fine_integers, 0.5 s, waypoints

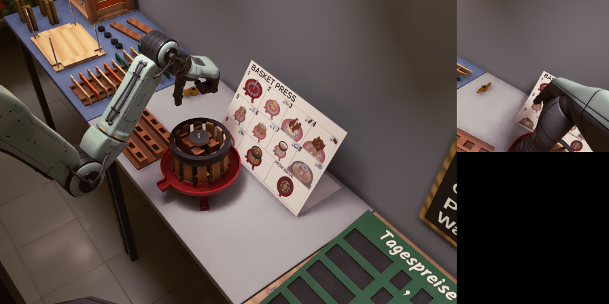R 540 329 230, -6 15 -99, 93 37 0, 64, tips 19 -1 149, 20 111 152, 8 52 89, -13 49 79. Base. Camera 371 -740 1103, 17 68 -72, 97 -23 0
54001,32924,23008,-16944,-24858,-1366,6396,1931,-114,14888,1952,11150,15200,773,5233,8936,-1329,4866,7944,0,0,0

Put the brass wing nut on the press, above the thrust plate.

55815,46478,17848,-16471,-23422,-2786,6572,1934,-110,14907,1953,11418,15006,773,5233,9037,-1329,4866,8044,8,-1,-1
